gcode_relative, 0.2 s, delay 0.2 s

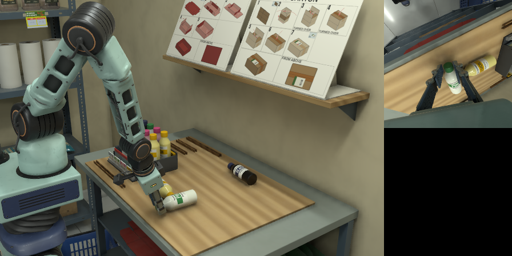R 333 -105 44, 37 26 -89, 7 95 31, 32. Base. Camera -231 -1136 726, 53 78 -34, 83 -56 -1

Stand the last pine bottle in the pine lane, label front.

G91 G1 X0.0 Y0.0 Z0.0 A0.0 B0.0 C0.0 S0.2
